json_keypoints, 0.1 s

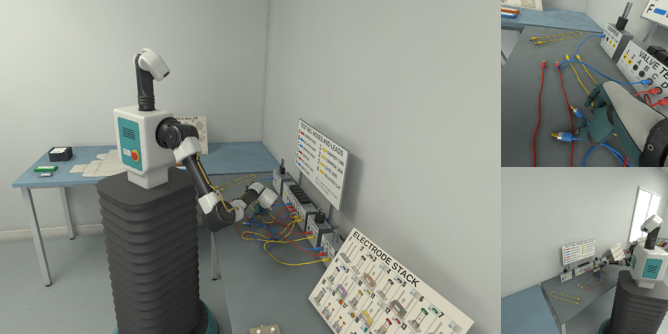R 366 -284 26, -13 41 -90, 95 30 0, 13, tips 17 27 106, 18 67 108, 6 43 75, -10 40 66, -21 39 59. Base. Camera -778 -1104 846, 75 56 -37, 61 -79 4
{"arm": {"points": [381.4, -332.9, 134.1, 350.5, -289.0, 25.5, 382.0, -279.0, 25.6], "thumb": [17.5, 27.0, 106.4], "index": [17.6, 66.6, 108.1], "middle": [6.5, 43.5, 74.6], "ring": [-10.2, 40.2, 65.7], "little": [-21.2, 39.0, 59.4]}, "base": [0.0, 0.0, 0.000]}

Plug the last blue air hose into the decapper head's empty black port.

{"arm": {"points": [379.4, -329.5, 113.1, 348.8, -286.2, 4.3, 380.3, -276.1, 4.4], "thumb": [17.6, 26.7, 106.4], "middle": [6.5, 43.5, 74.0], "ring": [-10.3, 40.1, 65.7], "little": [-21.3, 39.1, 58.7]}}
